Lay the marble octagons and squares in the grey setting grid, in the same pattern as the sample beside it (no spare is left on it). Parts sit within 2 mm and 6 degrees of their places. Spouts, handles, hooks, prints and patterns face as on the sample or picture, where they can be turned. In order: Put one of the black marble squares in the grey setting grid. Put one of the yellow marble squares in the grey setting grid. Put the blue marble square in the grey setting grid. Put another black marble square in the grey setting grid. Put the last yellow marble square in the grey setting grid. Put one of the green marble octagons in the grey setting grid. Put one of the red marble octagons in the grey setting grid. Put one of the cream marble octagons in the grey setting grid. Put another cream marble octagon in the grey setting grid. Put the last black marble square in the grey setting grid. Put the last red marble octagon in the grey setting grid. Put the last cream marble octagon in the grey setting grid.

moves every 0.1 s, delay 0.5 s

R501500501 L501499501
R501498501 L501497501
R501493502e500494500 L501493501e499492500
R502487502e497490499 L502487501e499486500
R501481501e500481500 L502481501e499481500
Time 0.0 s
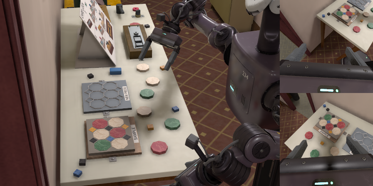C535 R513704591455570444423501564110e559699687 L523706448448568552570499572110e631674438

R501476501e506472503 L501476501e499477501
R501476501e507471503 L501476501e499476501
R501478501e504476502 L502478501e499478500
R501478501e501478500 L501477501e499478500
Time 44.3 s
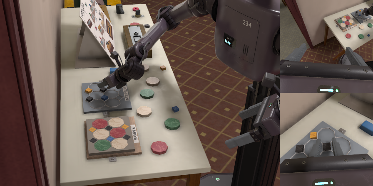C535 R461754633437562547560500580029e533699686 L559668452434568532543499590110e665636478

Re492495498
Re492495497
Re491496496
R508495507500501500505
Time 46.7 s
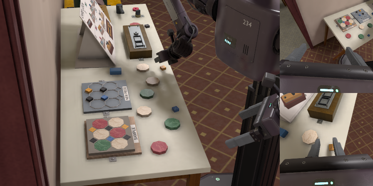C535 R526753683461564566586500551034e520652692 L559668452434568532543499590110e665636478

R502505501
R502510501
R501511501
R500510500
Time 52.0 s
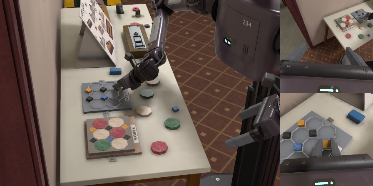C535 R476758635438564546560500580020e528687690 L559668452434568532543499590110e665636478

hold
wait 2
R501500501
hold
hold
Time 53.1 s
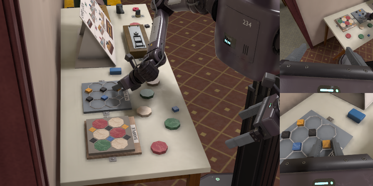C535 R476759635438564546560500580029e528687690 L559668452434568532543499590110e665636478

R493497509500485501540e524505510
R495501508500485501527e550529511
R503502510500485501500e576533512
R510501510501483501500e580515511
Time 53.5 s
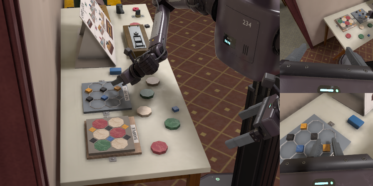C535 R474752638435565538551500586029e531681695 L559668452434568532543499590110e665636478

R516500503501481501500e565498507
R518501495500481500500e553493503
R517501492500481500500e547493499
R517501492500481500500e544492496
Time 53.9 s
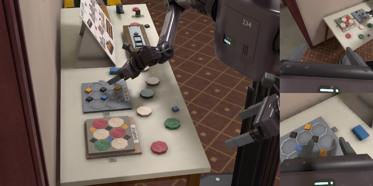C535 R472752641427565522529501596070e553690701 L559668452434568532543499590110e665636478

R518500491499481500500e548498488
R518500491499481500500e552507479
R518499491500481500500e547510475
R519500491500481500500e536507477
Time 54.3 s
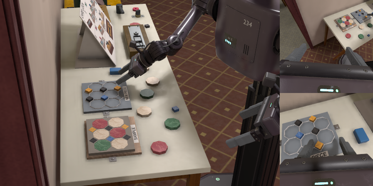C535 R480752640424564501500500600070e579688702 L559668452434568532543499590110e665636478

R521501491499481500500e528504480
R525502490499483500500e527504479
R534502488500490499500e538505464
R539502487500496499500e548505446
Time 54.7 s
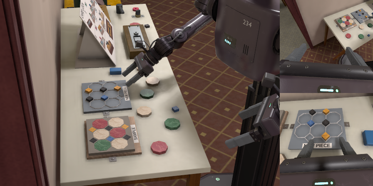C535 R487751636426564478472500596070e600689694 L559668452434568532543499590110e665636478

R529506489e536506450
R515511494e517504472
R506509499e505501491
hold
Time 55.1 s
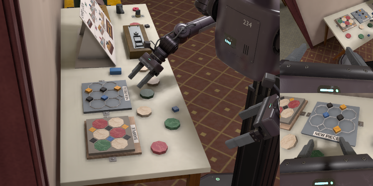C535 R499752631434564462450500587070e615691682 L559668452434568532543499590110e665636478

hold
R500500501
hold
R501505501
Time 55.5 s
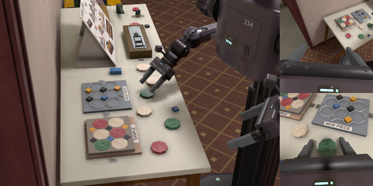C535 R508755627434564461449500586070e625692667 L560668452434568533543499590110e665636478

R500510501500499500500
R500511501
R500509502
R500507502
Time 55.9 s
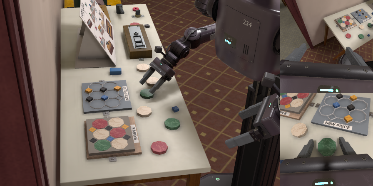C535 R507755627434564461449500586070e625692667 L559668452434568532543499590110e665636478

R500505501
hold
hold
R500500501500500500478
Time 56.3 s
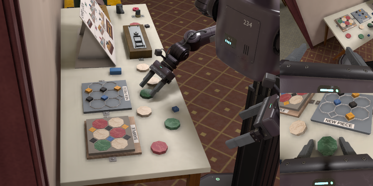C535 R507760627435564461448500586070e624694667 L559668452434568532543499590110e665636478

hold
hold
hold
hold
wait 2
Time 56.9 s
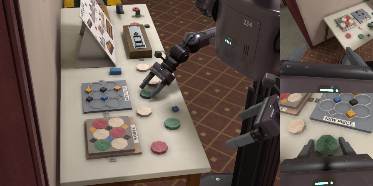C535 R507761627435565461449500586070e624694667 L559668452434568532543499590110e665636478

hold
R501492502
R498483501500501501500
R487476496500503500500
R475473491500506500500
R462481486500509500500e477537492
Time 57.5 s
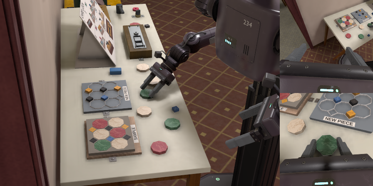C535 R507761627435565461449500586057e624694667 L559668452434568532543499590110e665636478

R454491483499511500500e467548483
R451496482499512500500e461548481
R451498482500512500500e452539493
R452500482500512500500e441530509
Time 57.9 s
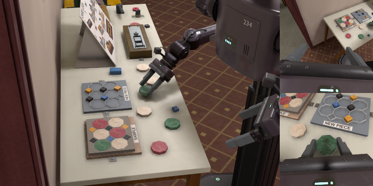C535 R503753626433565463451500587057e622697668 L560668452434568532543499590110e665636478

R453502483500512501500e431522518
R455505484500510501500e427513519
R459507486500508500500e430505515
R471509491e450498511
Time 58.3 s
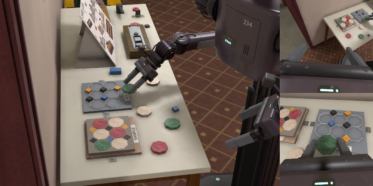C535 R483749618428564474467501594057e604717663 L559668452434568532543499590110e665636478

R486510496e473496509
R496506499e488497505
R500501501e496499501
R501500501500500500500e499500499
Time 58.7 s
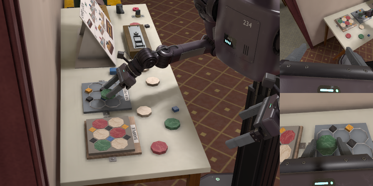C535 R462751609424564487483500599057e573723670 L559668452434568532543499590110e665636478

Re499501498
hold
hold
R501503502
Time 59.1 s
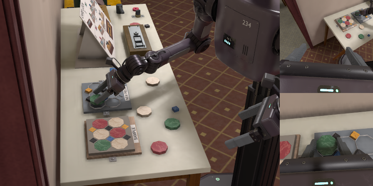C535 R455754607424564488485500599057e566722673 L559668452434568532543499590110e665636478

R501507502
R501508501
R500507501
R500505501
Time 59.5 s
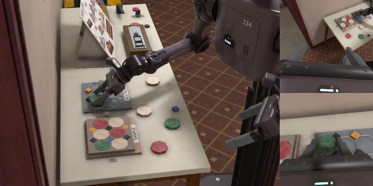C535 R455754607424564488485500599057e566722672 L559668452434568532543499590110e665636478

R500504501
hold
hold
hold
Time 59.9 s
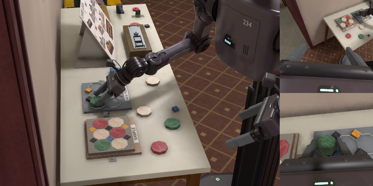C535 R456757607424564488485500599057e566722673 L559668452434568532543499590110e665636478

R501501501500500500510
R501501501500500500509
hold
hold
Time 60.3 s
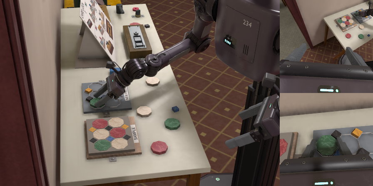C535 R455759607424564489485500599057e566722673 L559668452434568532543499590110e665636478

hold
hold
R500499502
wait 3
R501491500
R504483497500499500505
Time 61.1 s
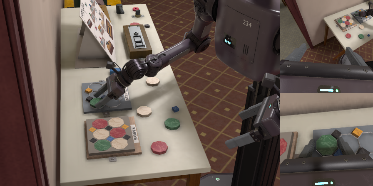C535 R456759607424564489485500599066e566722673 L559668452434568532543499590110e665636478

R514480487500496500500
R525481475500492500500e493493511
R532487467500487500500e495491513
R534494465499483500500e502494509
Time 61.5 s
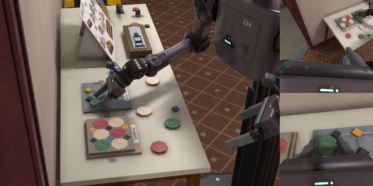C535 R456757607424564488485500599066e566722673 L559668452434568532543499590110e665636478

R535497464499481501500e505497505
R535497464499481501500e503498503
R535498464499481500500e501499501
R535498464499481500500e498500499
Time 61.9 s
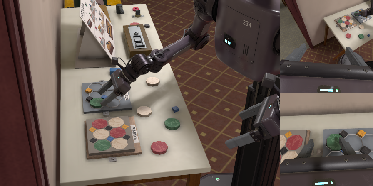C535 R465750597426564479473500596071e564719677 L559668452434568532543499590110e665636478

R535499464499481501500e496501498
R535500464499481501500e495503495
R535501464499481500500e493505493
R535502465499481500500e492506491
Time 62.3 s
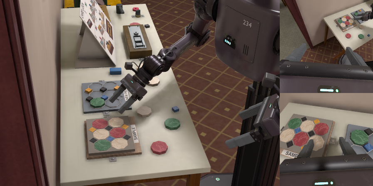C535 R481749580435564458446500584071e566718679 L559668452434568532543499590110e665636478

R535503465499481501500e491507488
R535503465499482501500e491509485
R535505466500485500500e491510482
R533508468500489500500e484507484
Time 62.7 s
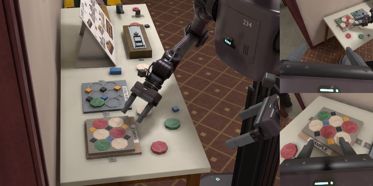C535 R496749564449562441424500565071e563719678 L559668452434568532543499590110e665636478

R523511478500494500500e485503490
R511513491e489501495
R504508498e494500499
hold
